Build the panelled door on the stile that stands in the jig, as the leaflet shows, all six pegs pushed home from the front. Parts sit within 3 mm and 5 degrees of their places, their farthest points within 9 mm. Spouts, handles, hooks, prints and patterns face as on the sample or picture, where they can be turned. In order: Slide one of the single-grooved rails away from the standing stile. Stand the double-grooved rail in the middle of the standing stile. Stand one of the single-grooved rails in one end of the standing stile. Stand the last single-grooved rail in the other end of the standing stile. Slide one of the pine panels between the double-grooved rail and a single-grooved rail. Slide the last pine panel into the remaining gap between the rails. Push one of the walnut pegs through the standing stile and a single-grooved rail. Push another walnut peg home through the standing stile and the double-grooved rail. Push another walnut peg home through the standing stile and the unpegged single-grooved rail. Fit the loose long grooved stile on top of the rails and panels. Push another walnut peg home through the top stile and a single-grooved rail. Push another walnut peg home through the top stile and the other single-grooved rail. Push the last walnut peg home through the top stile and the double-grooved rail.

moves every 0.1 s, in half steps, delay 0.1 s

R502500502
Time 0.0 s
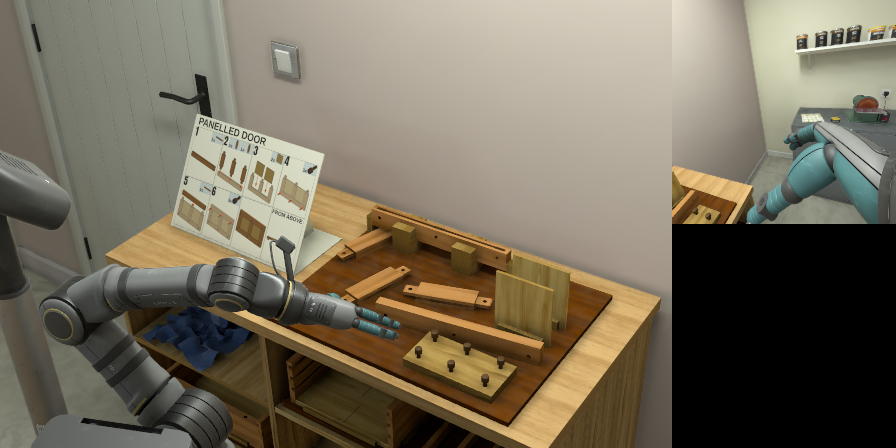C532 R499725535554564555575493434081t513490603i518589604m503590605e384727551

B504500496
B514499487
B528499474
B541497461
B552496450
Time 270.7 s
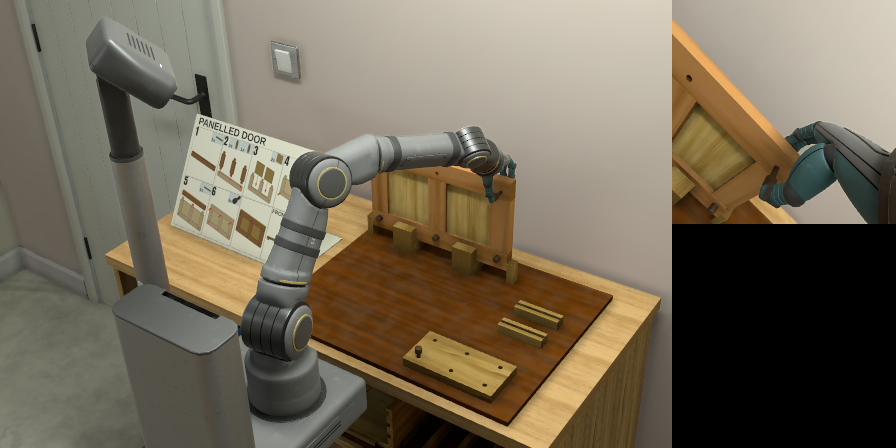C532 R568757675511598515559482579047t512511604i520570606m505570605e482707609

R504500502t502526494m500487497
R504498502504500496500t502524495m500488497
R504498502t502525494
R504498502t502523495
R504498502504502498500t502524495
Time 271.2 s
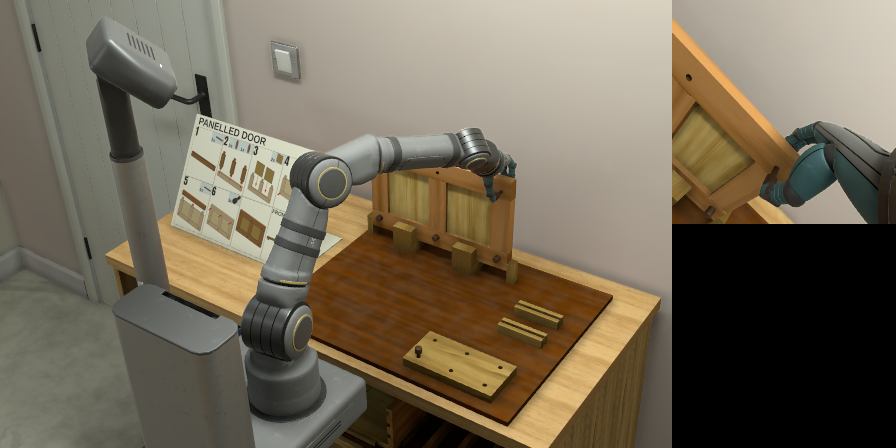C532 R568757676512598516559480579045t513512604i520570606m506570605e482707609

R504498502t502523496m499488498
R504498502506500496500t502524495i499489499
R504498502t502523496i499490500
R504498502504500496500t502524494i499490499
R504498502504500496500t502527493i499489499m500488497
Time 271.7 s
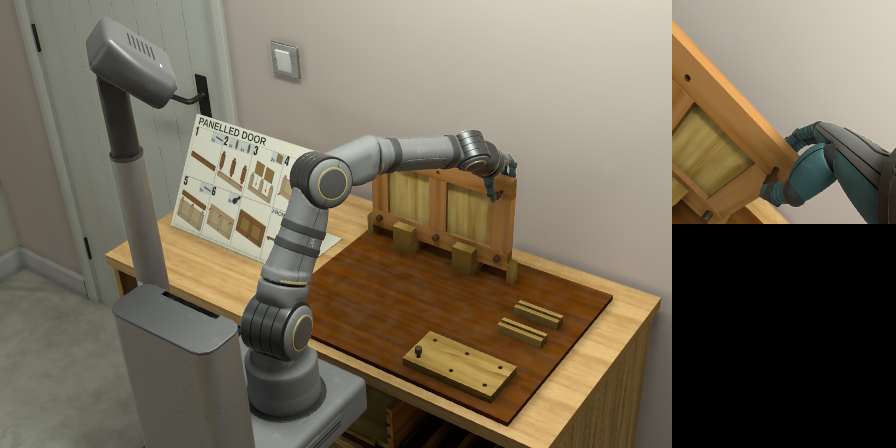C532 R569757676513597518558478578044t512512604i520569606m505569605e482707608

Rt503535489i499482496m499480494
R504498502i499482496
Rt503533489i499482496m499480494
Rt503529490
Rm500485495
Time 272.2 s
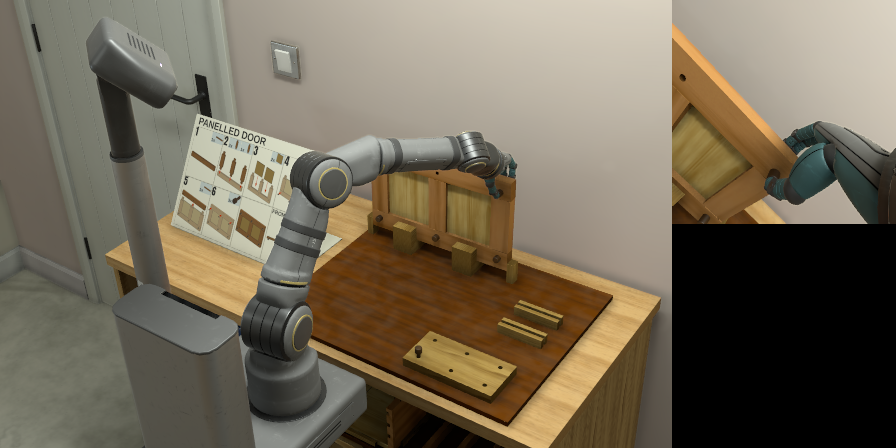C532 R569757677515597519558476578030t512520603i520562605m505562605e482707608

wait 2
R500500500502500498500
R500502500504500496500
R500502500506500496500
R498504498506500496500
hold
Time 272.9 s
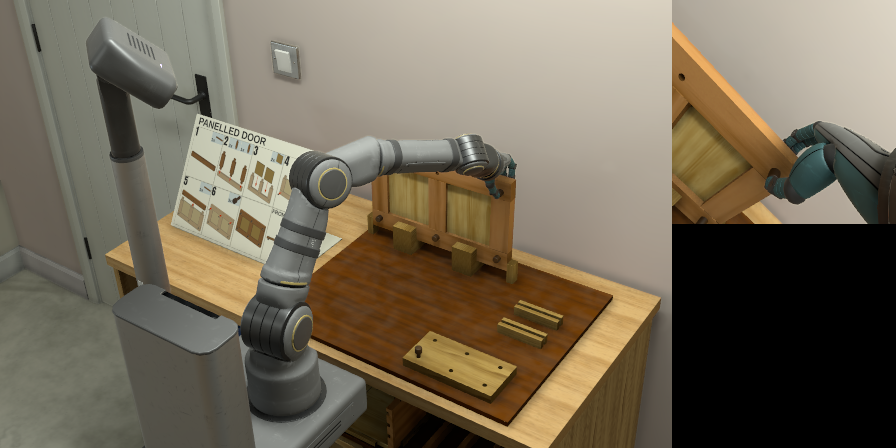C532 R569757677516596521558473577029t512521603i520562605m505562605e482706607

hold
R502502500502500498500
hold
hold
hold
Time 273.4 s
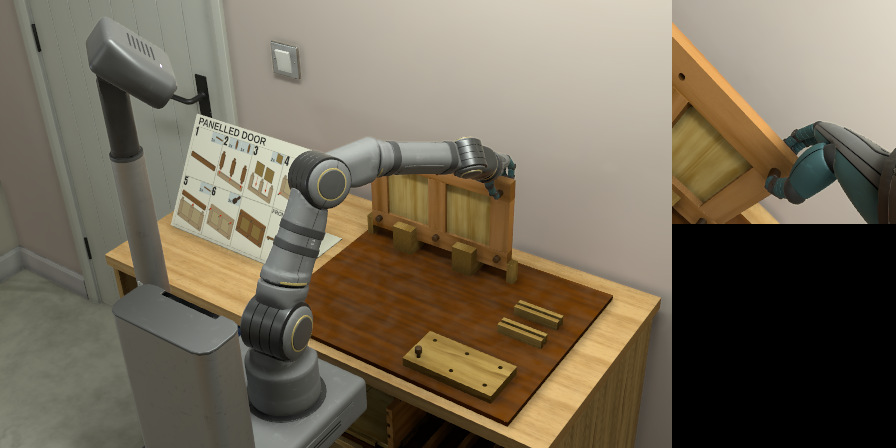C532 R569757677518596523557471577029t512521603i520562605m505562605e481705606

Rt503520494i499490498m499489497
Rt501507498i500497499m500496499
Rt500499500i500501500m500501500
Rt500499500i500501500m500501500
Rt500498500i500502500m500502500
Rt500498500i500502500m500502500
Rt500493500i500506500m500505500
Rt501491501i500505500
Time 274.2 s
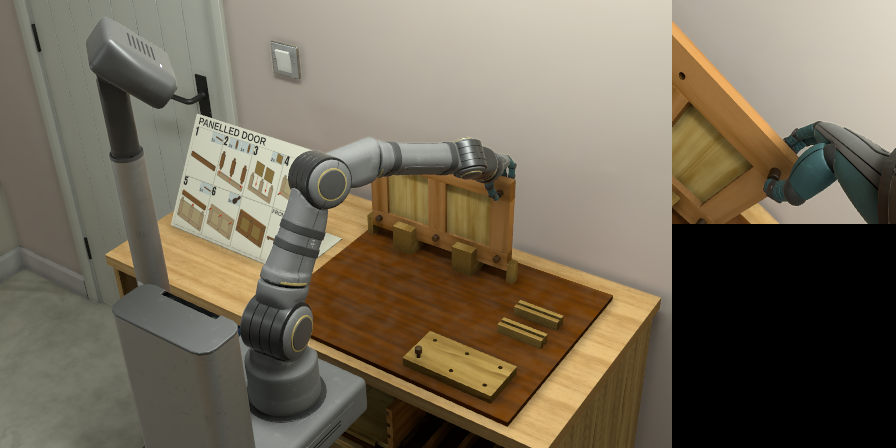C532 R569758677518596523557471577036t512517603i520565605m505565605e481705606

R500498500t501494501i500502500m500502500
hold
hold
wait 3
R502496500
R502486500
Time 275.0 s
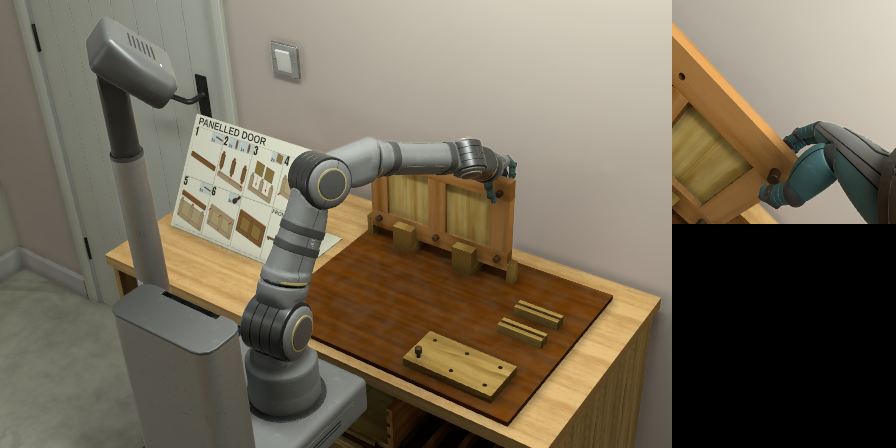C532 R569757677518596523557471577046t512510604i520568605m505568605e481705606

R500470498t500501500
R492446490498496502500
R483434475496492502500t500502500i500498500m500498500
R464454448494482502500t500505500
R445490421490474502500t500502500i500498500
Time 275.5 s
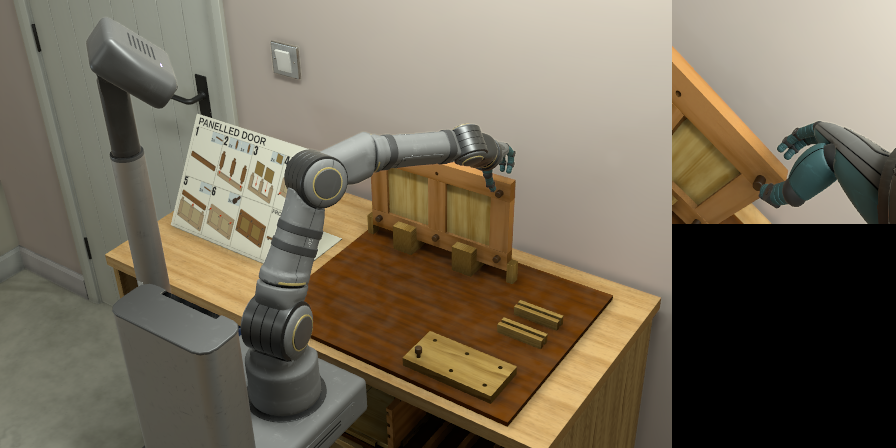C532 R567749675517596522555472579043t513512604i520567605m505567605e480704605

R432522403488468503500t500505500i500498500m500498500
R428536399488466505500t501512498i499494500m500494499
R428546399488466505500t501500500i500499500m500499500
R430552401488466505500t500507499i500496500m500496500
R432560403486466503500t499497501i500499501m500499501
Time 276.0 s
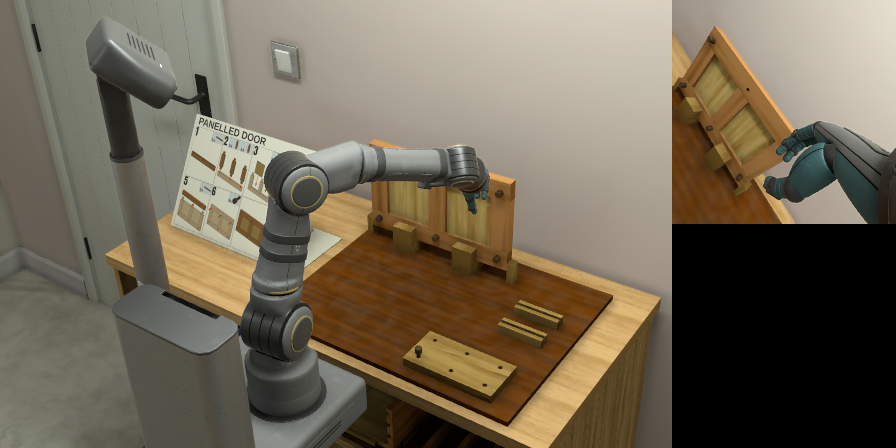C532 R553754654510598518536480591032t513519604i520563605m505563604e473697591

R434566405486468503500t500503500i500498500m500499500
R436572409488470503500t501511498i499494499m500495499
R436576411488472505500t500500501i500499500m500499500
R438580415488472505500t500504500i500497500m500497500
R442584415488472503500t499495501i501500501m500500501
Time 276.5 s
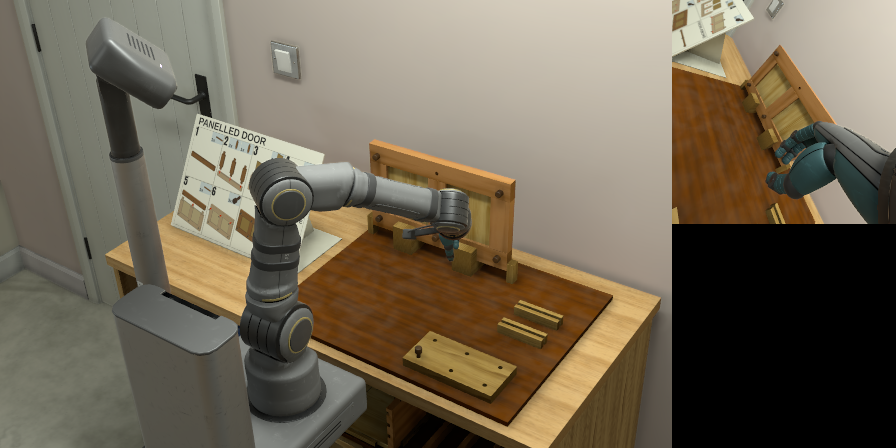C532 R539768634505599511515488598023t513524604i520559605m505560605e467695581

R444586419488472503500t500501500i500499500
R444588419490474504500t500498500i500498500m500498500
R445588423490474504500t500503500m500499500
R449588428490476504500t500507498i500496499m500497499
R460580446490480504500t500501500i500499500m500499500
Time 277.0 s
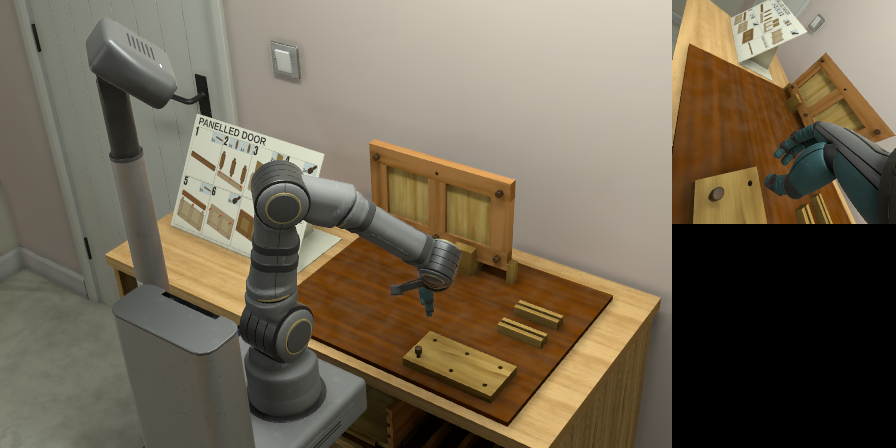C532 R526787616502600504495496600021t513524604i520557605m505558605e467695579

R474566465492484504500t500497500m500499500
R487540483
hold
R500504498
hold
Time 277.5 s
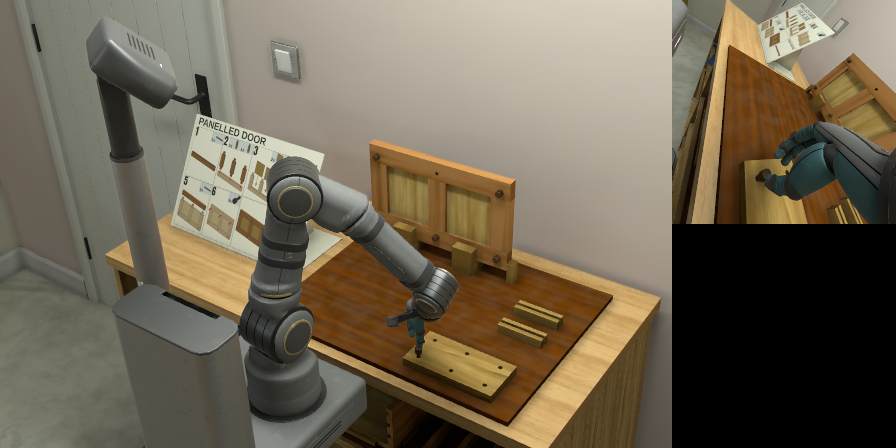C532 R521798610500600500486500599022t513523604i520556605m505557605e472696583

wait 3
R502512500
R502522500
R502528500
R502526502
R500518502
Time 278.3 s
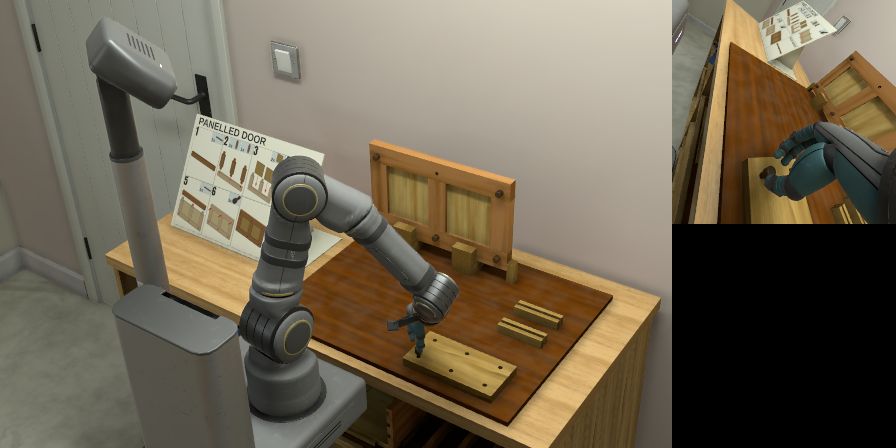C532 R521801610500600500487500599022t513522604i520556605m505557605e474697586

R500512502t500502500i500498500m500498500
Rt500504500i500495500m500496500
Rm500496500
R502502500t500503500i500495500m500495500
Rt500503500i500495500m500495500
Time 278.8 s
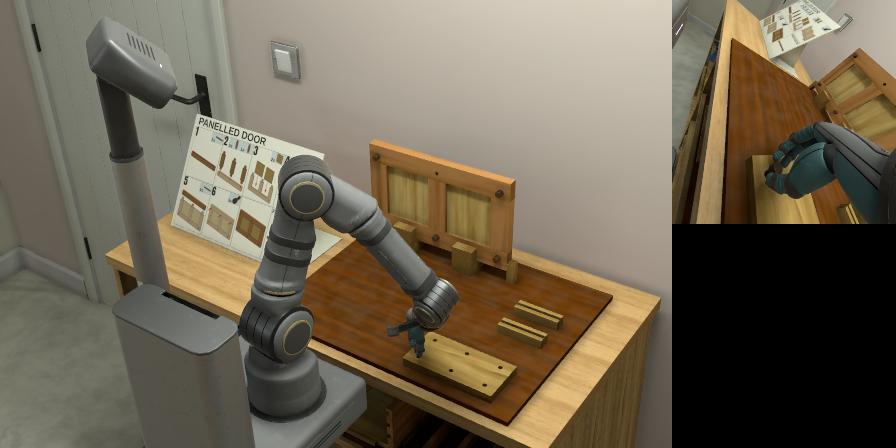C532 R521803610500600500486500599015t513525604i520553605m505554605e476698587

Rt500503500i500495500m500495500
Rt500499500i500494500m500495500
Ri500499500m500499500
R500496500t500506499i499498499m500499499
R500474500t501513497i499497498m500498498
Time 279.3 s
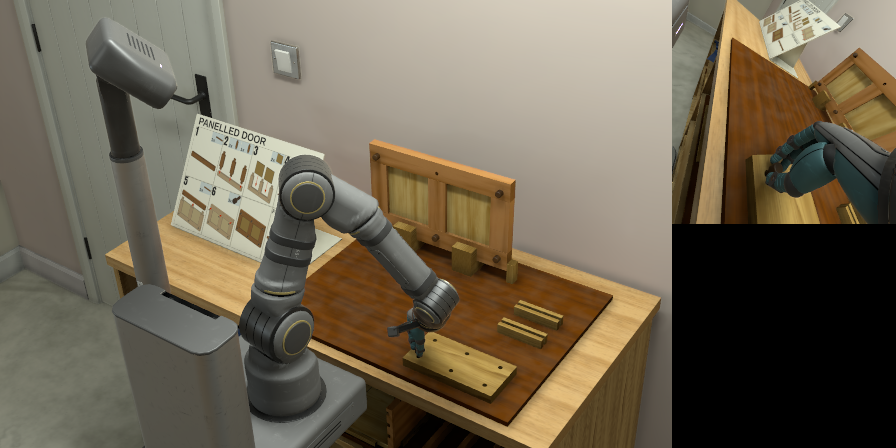C532 R521803610500600500487500599010t513525604i520547606m505548605e477698588

R500448502t501515495i499494497m500495497
R500414510504498496500t501513496
R499394520510494492500i498492498m499493498
R498386538521490487500i498493498m499493497
R498388554529486481500
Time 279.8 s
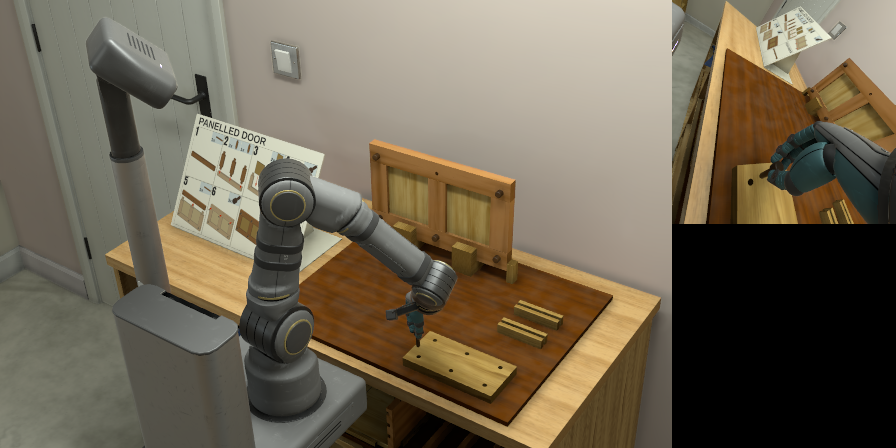C532 R521791611502600502485498599007t513529604i521547605m506549605e467695579

R495394566535486480500t502513496
R495400570537486478500
R495406570539488480500
R497412572539488480500
R499424572541492480500
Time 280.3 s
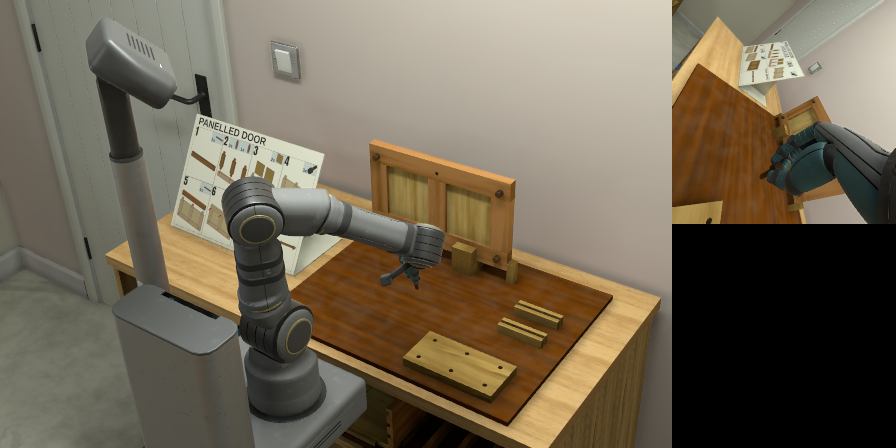C532 R521768625515595526474478594007t513528604i520547605m505548605e456696567

R501436572541494480500
R503450572543496480500
R505460574543498478500
R507474576543500478500
R509484576541502478500
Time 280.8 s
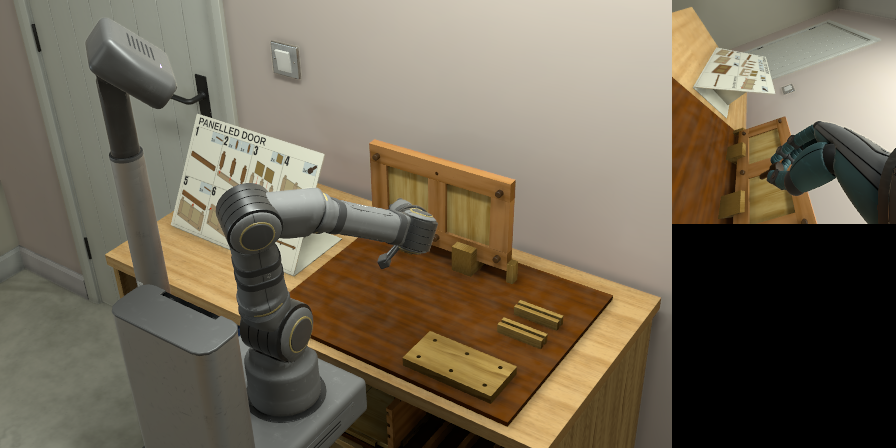C532 R521754642527580554465456582007t513528604i520547605m505548605e456696564

R509496576541504480500
R511502577541506480500
R511512577541508478500
R512518579541510478500
R514524579541512476500
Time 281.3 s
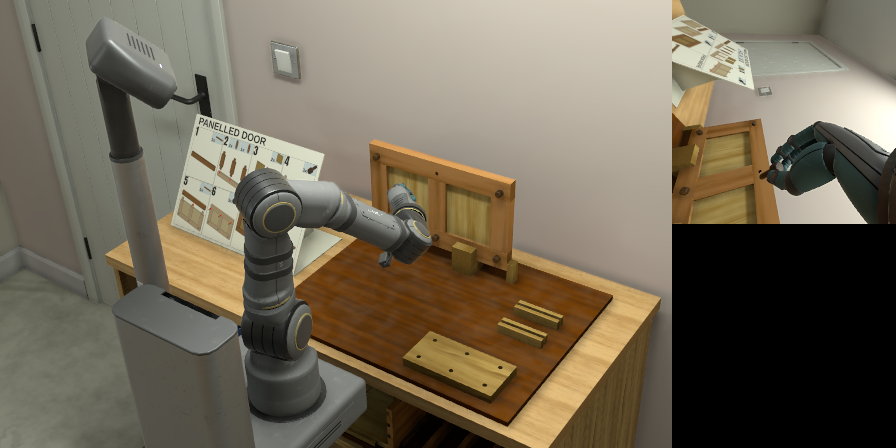C532 R522752659539555574458439567007t513528604i520547605m505548605e463695574

R515526577539512476500
R517528575539512476500
R517528577539512476500e534554636
R518526579539514476500
R521524577537514476500
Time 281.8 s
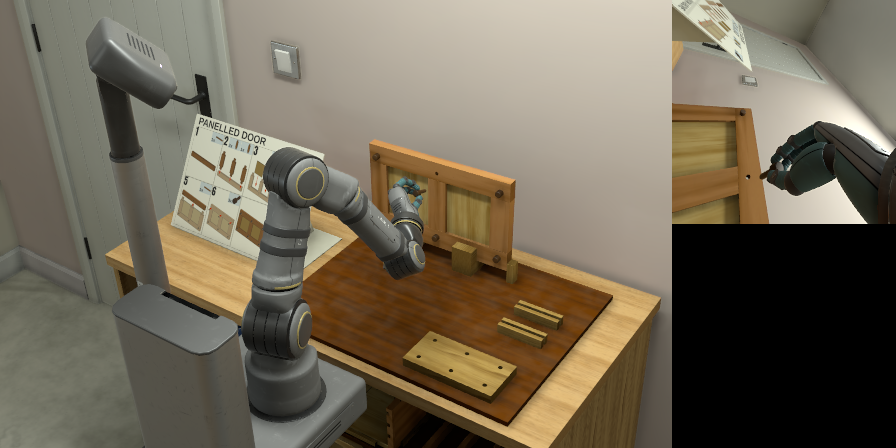C532 R526757676552524582451429551007t513528604i520547605m505548605e473701602

R525518567531512481500
R528512553523508485500
R520506535
R511502517506502496500
hold
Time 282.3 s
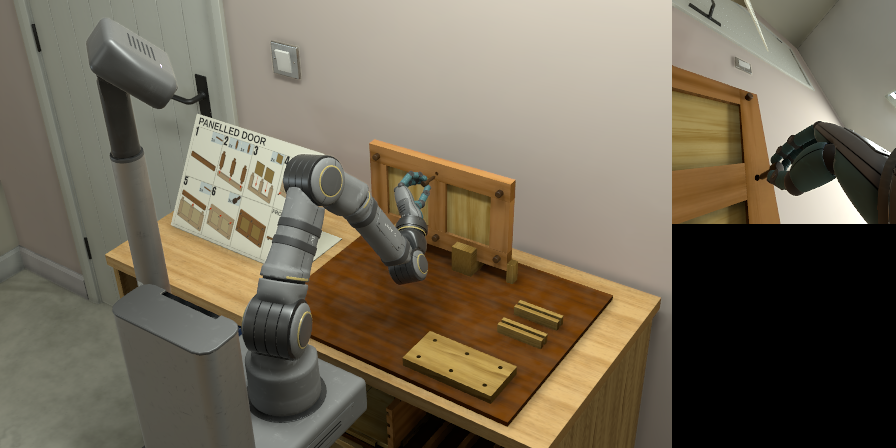C532 R531760690559499580445427540007t513528604i520547605m505548605e478714620

Rt501513496m500495498
hold
hold
hold
hold
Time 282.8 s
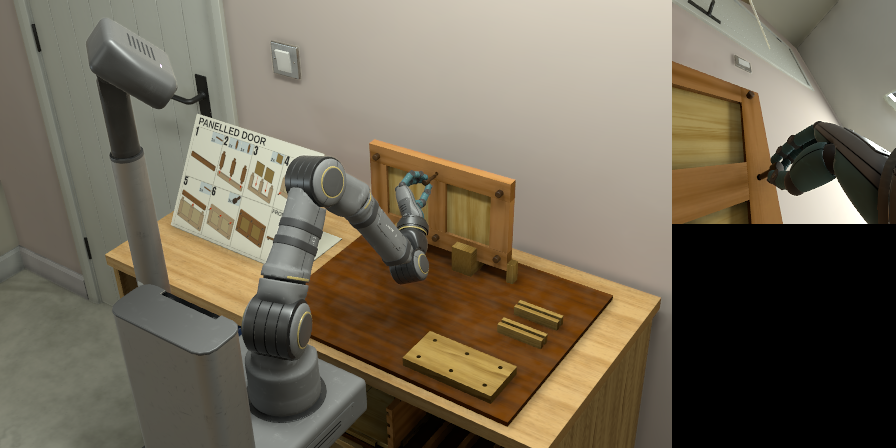C532 R531760690560498580445427539007t513528604i520547605m506548605e479714620

hold
R504500500502496498500t502517494i498491497m499492497
R506500502504492494500t502518493i498491496m499492496
R508500502506490494500t502519493i498490496m499491496
R508500504506492496500
R508500506504494498500
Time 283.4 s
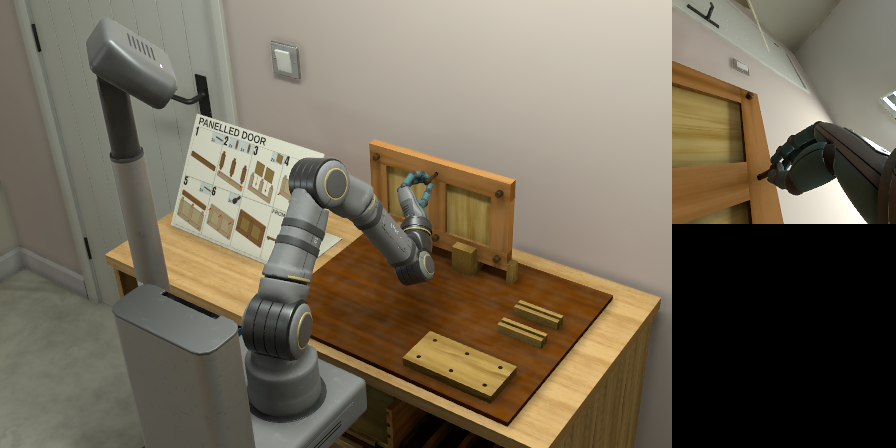C532 R532759691556495582441427535006t513529604i520547605m505548605e480716621

R508500508504498500500
R510500508509500512500
R510500510519500525500
R510500510526500535500
R510500510528500539500
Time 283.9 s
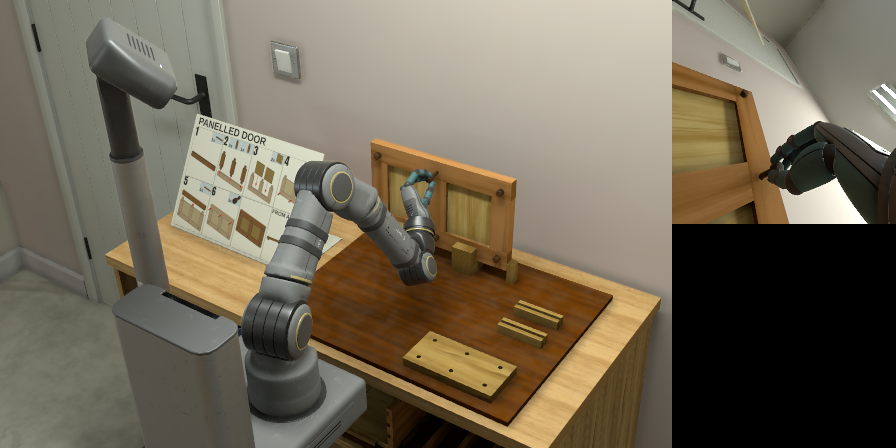C532 R533760693555493583447420529006t512529604i521546605m505548605e482719623

R508500508528500539500
R506500506528498539500
R506500506530498539500
R506502506530500539500
R506502506530500539500t506518493m500489495
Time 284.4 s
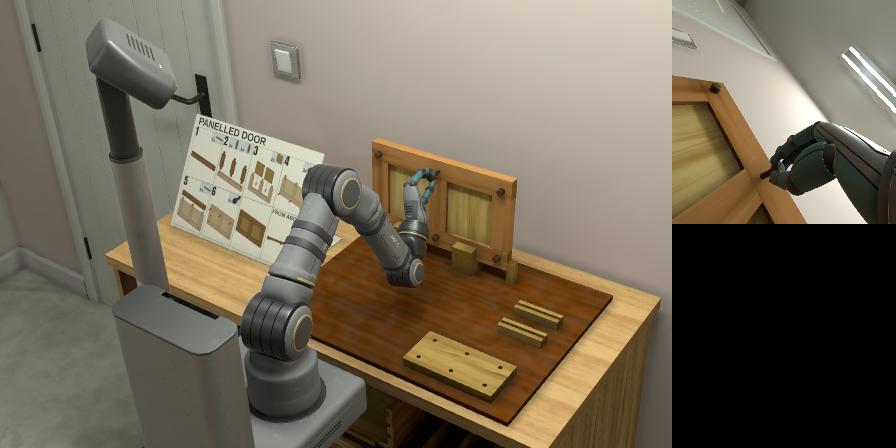C532 R534759693557491582473404509005t510529604i520546605m505549606e485722624

R506502504528500537500
R506500504519500527500
R506500504509500514500
Rt508518493
hold
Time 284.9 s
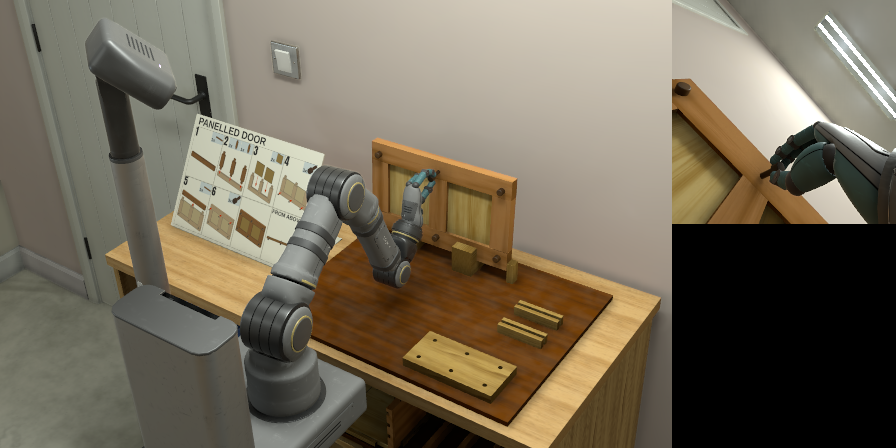C532 R534759693559491580493400494005t510529604i520545605m506549606e487723624

hold
R504502504
hold
hold
R502500502t504509497i498495498m499494497
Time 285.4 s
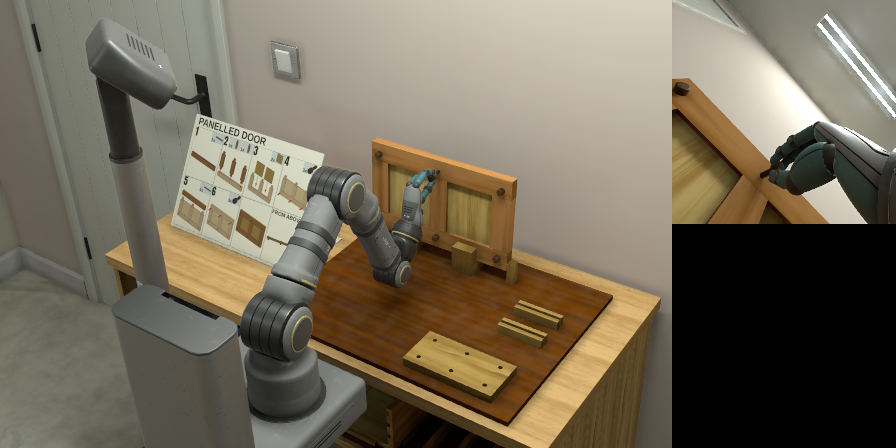C532 R534759693559491580493400494006t512530604i521546605m506549606e487723624

R502500500t499500500i500499500m500499500
Rt500499500i500501500m500501500
R502500500t500499500i500502500m500502500
Rt501498500i500502500m500502500
R500500500t501498500i500503500m500503500
R496498494t501494500i500508500m500506500
R491496488t501498500i500506499m500502499
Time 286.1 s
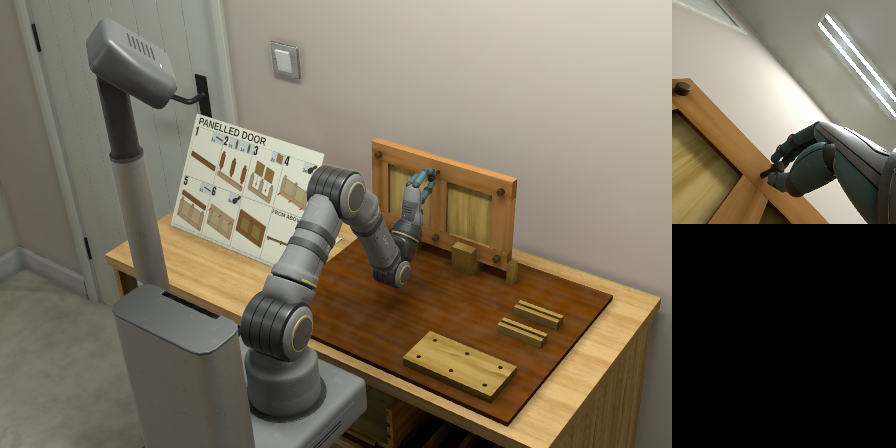C532 R534759694559491580493400494012t511526604i521549605m506552606e487723624

R485492479494500506500t501496500i499506499m500504499
R483488477485500511500t501499500i499503500m500502500
R489484483475500519500t500496500i499504501m500504500
R498482494469500525500t500497500
R506482504465500526500t500495500i500504500m500504500
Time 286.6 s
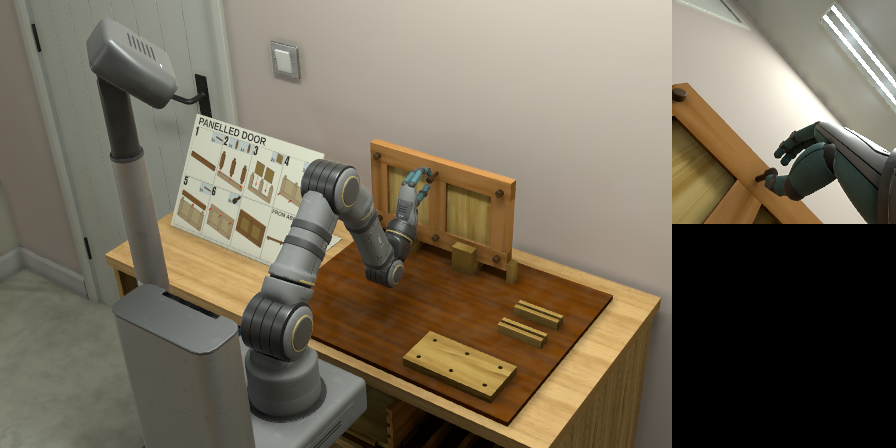C532 R531758690559500581498400501023t513522604i520557605m506557605e484716619

R508482508465502528500t500498500i500502500m500502500
R508482510463502528500t500496500i500504500m500504500
R508482510463502528500m500502500
R510482510463500528500t500495500i500505500m500505500
R510484510463500528500t500498500i500502500m500502500
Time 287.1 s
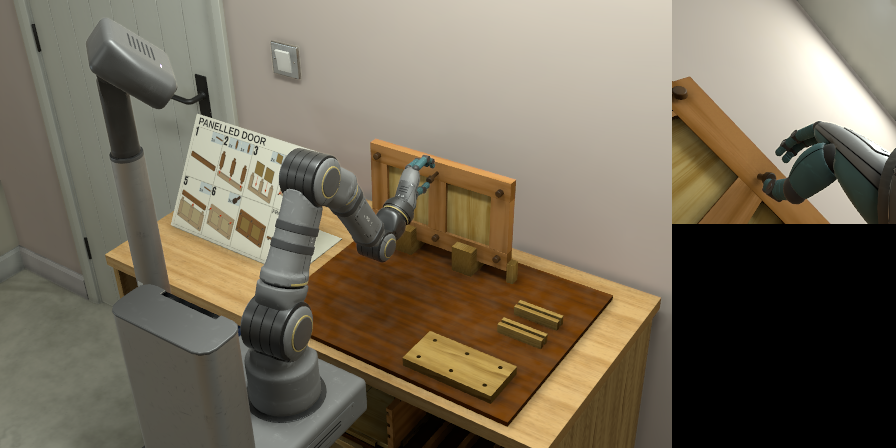C532 R533755692557533576518405527033t512517604i520562605m506562605e476704607

R510484510463500528500t501495500i500505500m500505500
R510484510463502528500t501498500i500502500m499502500
R509482512463502528500t500495500i500505500m499505500
R509484512463502528500t500498500i500502500m500502500
R511484513463502528500t500494500i500505500m500505500
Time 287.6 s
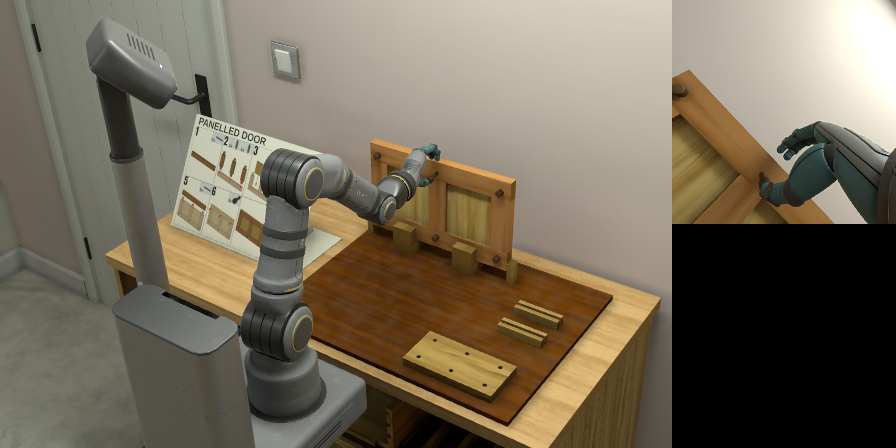C532 R534753694547562562537422551043t513512604i520567605m505567605e470699596

R511486513463502528500t500498500i500502500m500502500
R511486513465500528500t500494500i500505500m500505500
R510490510469500527500
R507490512469498527500t500495500i500504500m500504500
R507486514469498525500t500496500i500504500m500504500
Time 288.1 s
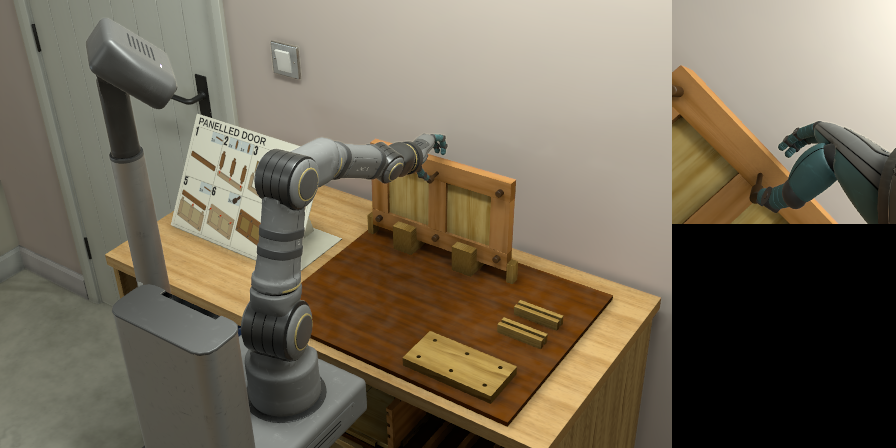C532 R536751696532585542551447568055t513506604i520573606m505573605e468698596

R509482516467500527500t500496500i500504500m500504500
R511484513465502526500t500496500i500504500m500504500
R512492511467502525500
R508502506473502519500
R506506502481502513500
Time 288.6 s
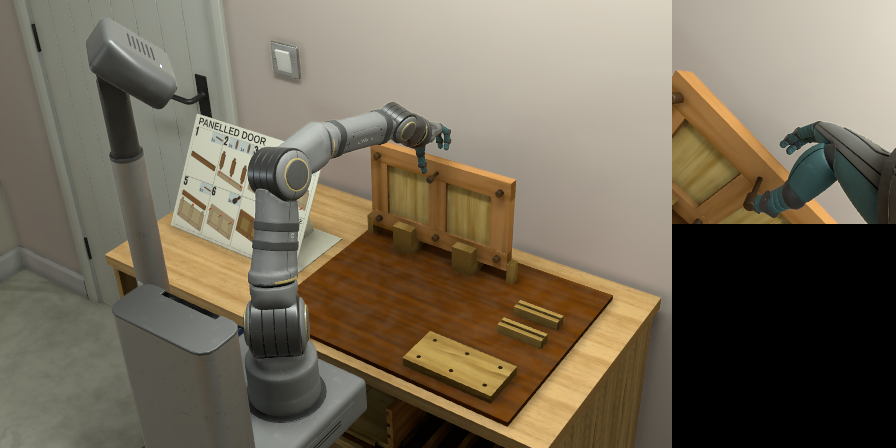C532 R537748698515597520558475577066t512500604i520579606m505578605e465703609

R504506500
R502502500496500504500
hold
hold
hold
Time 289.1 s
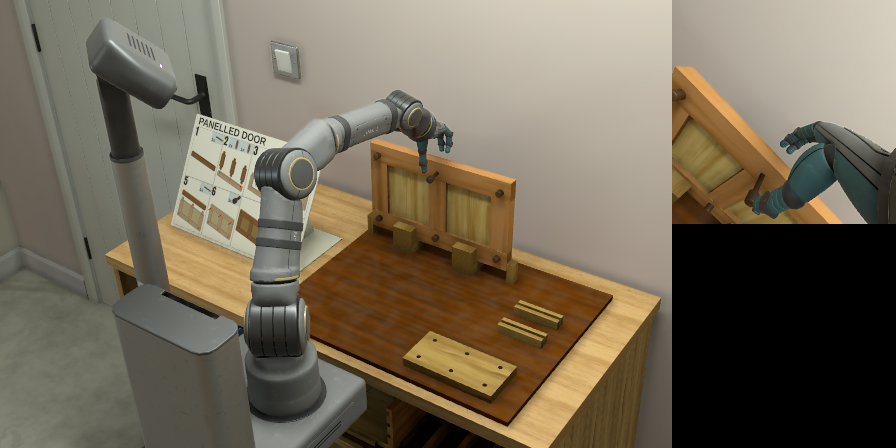C532 R537749699509599512560486579067t512499604i520579606m505579605e467706613

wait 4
R502500498
hold
hold
R502514496
R504530494
R504540496
R504540498t500503500i500498500m500497500
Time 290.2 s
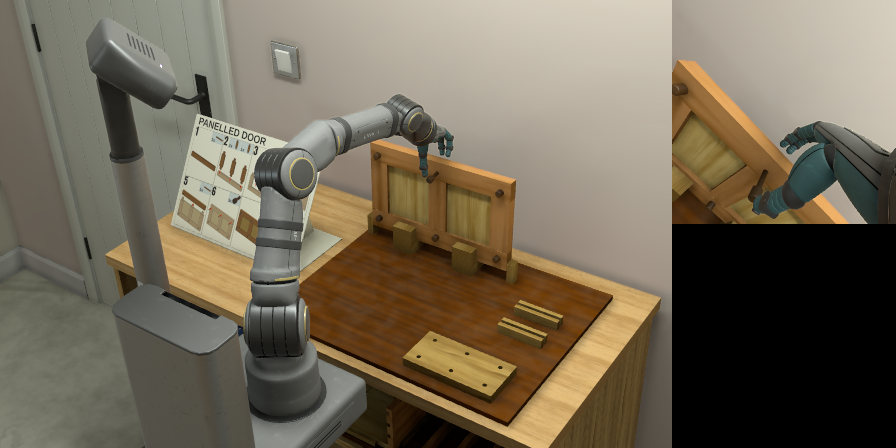C532 R538752698509599512560486579067t512499604i520579606m505579605e467706613

R502528500t500505501i500499500m500498500
R502514498502500498500t501514501i500495501m500494500
Rt500501500i500501500m500499500
Rt500508500i500497500m500496500
Rt500515499i499492500m500493499
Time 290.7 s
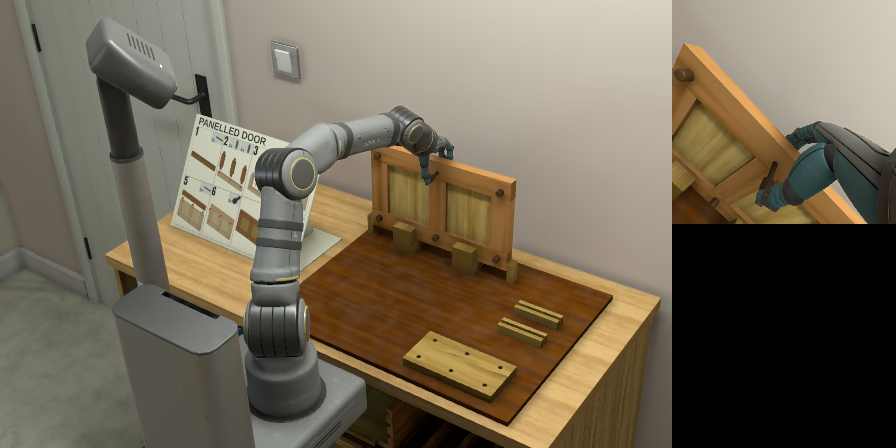C532 R538757698509599512560485579059t513505605i520577606m505575605e467706613

Rt501518499i499491500m500492499
Rt501525496i499489500m500488498
Rt501523497i499491500m500489498
Rt501523496i500489499m500488498
Rt501517498i500492500m500490499
R500500500t502524496i499489500m499487498
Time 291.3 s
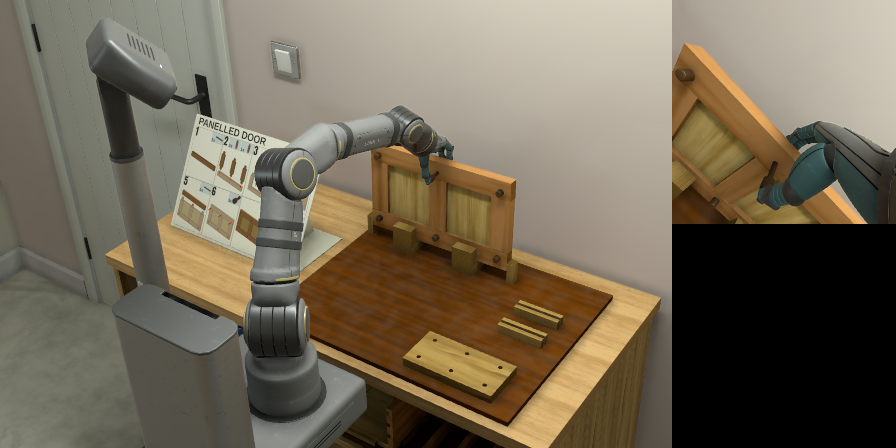C532 R538757698509599512560485579053t513508605i520574606m506574605e467706613

Rt501521497i499491500m499489498
R498500500t502529494i499487499m499485497
R498500500502500498500t502526495i500488499m500487497
Rt502529494i499487499m500485497
Rt502525496i500489500m500487498
Rt502524496
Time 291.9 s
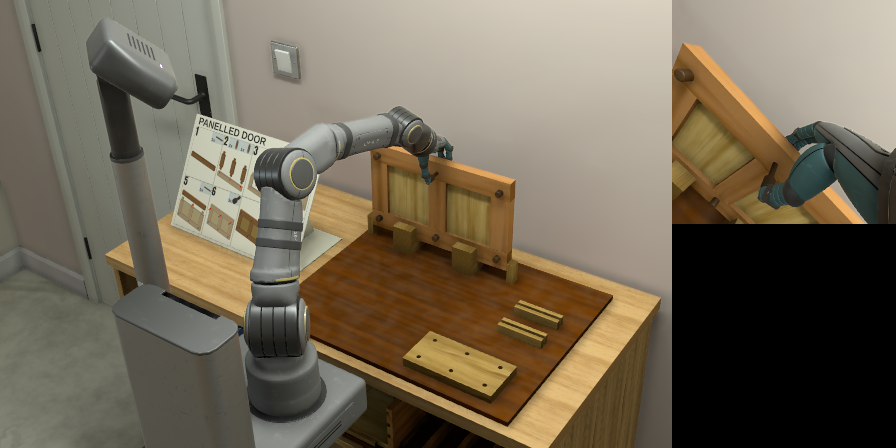C532 R537757698510599513560484579050t513510605i520572605m505572605e466705613

R500500502502500498500t502520497i500492500m500490499
Rt502525495i499489499m500487498
R502500502t502523496i499490500m500488498
R502500502502500498500t502528494i499488499m500486497
R502500504t502526494
R502500504504500498500t502527494
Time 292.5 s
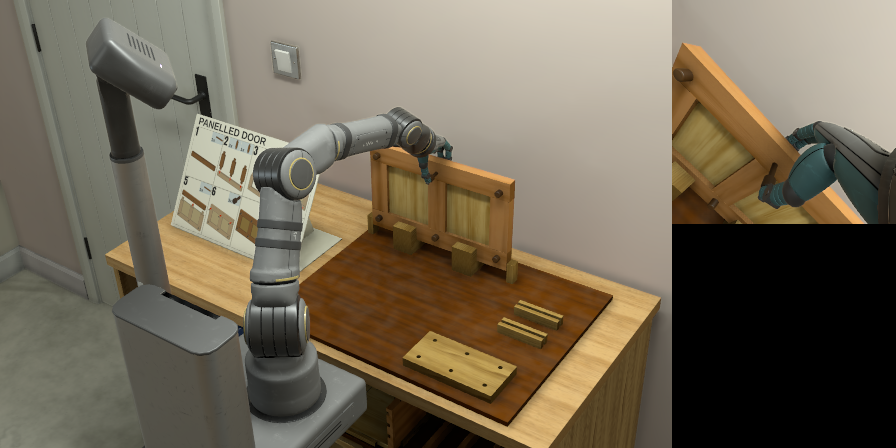C532 R537757698511599513560483578050t513510605i520572606m505572605e466705613

Rt502526495
R504498502t502526494
R504498502502498498500t502525495
R504498504t502526494m499487497
R504498504504500496500t502525495
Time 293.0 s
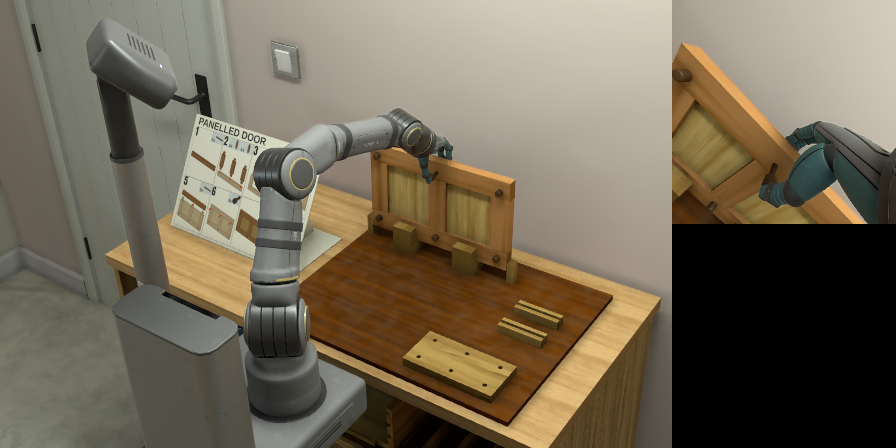C532 R538757698511598515560482578047t513511604i519571605m505571605e466705613

Rt502526494
Rt502525495m500488498
R502498502504500496500t502526494m500488497
R502498502506500496500t502525495m500488498
R502498502508500494500t502526494m500488497
